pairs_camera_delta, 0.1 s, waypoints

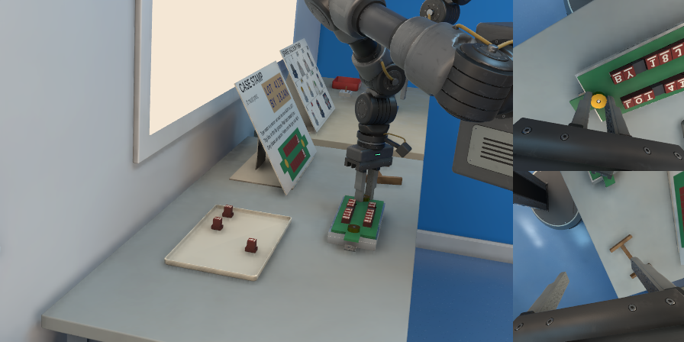R 422 -182 1646, -8 95 31, -90 -20 38, 104. L 253 57 1554, -8 95 31, -80 13 -59, 23. Camera 561, 7 -95 -31

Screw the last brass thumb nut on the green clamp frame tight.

R: position x=+0 y=+0 z=+0 rotation rx=+0.0 ry=+0.1 rz=+0.1 | L: position x=+0 y=+0 z=+1 rotation rx=+0.9 ry=-11.8 rz=-3.9 grip=+10
